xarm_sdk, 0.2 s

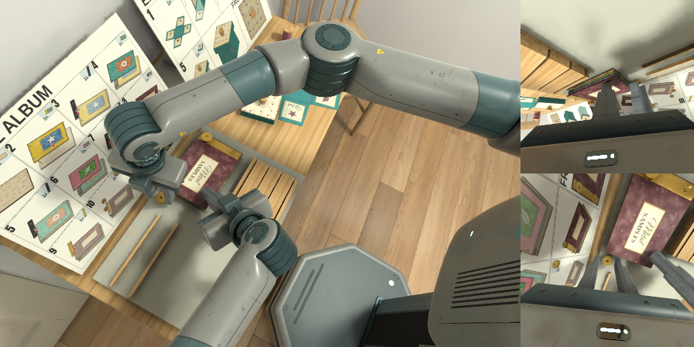R 676 116 35, 0 0 -100, -97 -23 0, 35. L 586 63 49, 65 -30 -70, 43 90 0, 0. Base. Camera 433 277 732, 11 -42 -90, -86 -50 13
right.set_servo_cartesian([676.2, 116.2, 35.5, -180.0, 0.1, -76.5])
right.set_gripper_position(234)
left.set_servo_cartesian([586.3, 63.3, 49.1, 179.8, 45.6, 154.6])
left.set_gripper_position(0)
base.move(0.0, 0.0, 0.0)

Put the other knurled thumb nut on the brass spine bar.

right.set_servo_cartesian([676.1, 115.7, 22.2, -180.0, 0.1, -76.5])
left.set_servo_cartesian([586.0, 63.6, 44.7, 179.9, 44.9, 154.6])
left.set_gripper_position(2)
base.move(0.0, 0.2, 0.0)
